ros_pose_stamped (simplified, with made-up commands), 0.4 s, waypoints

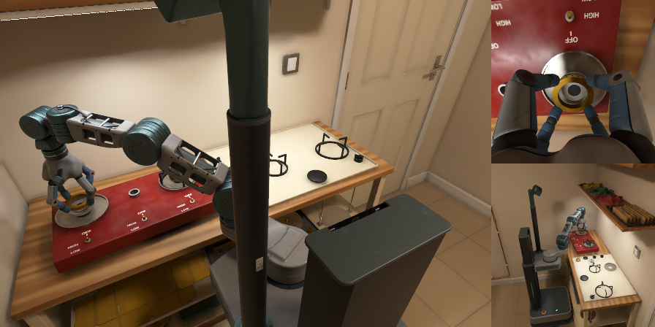R 508 481 123, 0 -1 -100, 72 70 -1, 69, tips 0 -45 157, 45 0 157, 0 43 157, -44 0 157. Base. Camera -341 304 711, 74 -35 -57, -45 -89 -3
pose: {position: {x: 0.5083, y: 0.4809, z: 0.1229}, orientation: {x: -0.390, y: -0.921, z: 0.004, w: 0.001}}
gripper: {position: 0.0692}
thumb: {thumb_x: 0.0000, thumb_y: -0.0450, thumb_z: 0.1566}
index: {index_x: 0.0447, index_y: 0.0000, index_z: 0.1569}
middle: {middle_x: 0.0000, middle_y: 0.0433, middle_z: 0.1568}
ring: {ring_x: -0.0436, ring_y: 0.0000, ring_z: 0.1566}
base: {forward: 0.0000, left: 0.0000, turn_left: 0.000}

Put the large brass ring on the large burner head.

pose: {position: {x: 0.5106, y: 0.4835, z: 0.1157}, orientation: {x: -0.390, y: -0.921, z: 0.000, w: -0.001}}
gripper: {position: 0.0550}
thumb: {thumb_x: 0.0000, thumb_y: -0.0240, thumb_z: 0.1505}
index: {index_x: 0.0097, index_y: -0.0010, index_z: 0.1439}
middle: {middle_x: 0.0000, middle_y: 0.0096, middle_z: 0.1438}
ring: {ring_x: -0.0096, ring_y: -0.0010, ring_z: 0.1436}
